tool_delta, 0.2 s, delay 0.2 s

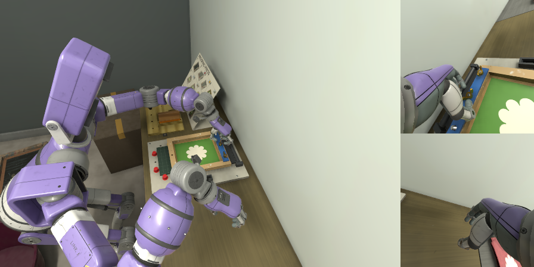R 75 631 283, 0 100 0, 98 0 -19, 46, tips 15 17 125, 21 77 126, 4 77 126, -13 77 122. L 96 757 688, -4 100 -3, -91 -2 41, 19, tips 16 -23 107, 17 -70 108, 7 -44 74, -10 -40 66. Base. Camera 822, 0 71 71, 100 0 0

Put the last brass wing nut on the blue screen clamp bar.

R500500500500500500501t500499500i500499500m500500500r500499500 L472570478502494511511t499507500i499493500m500500499r500500500 B500500500
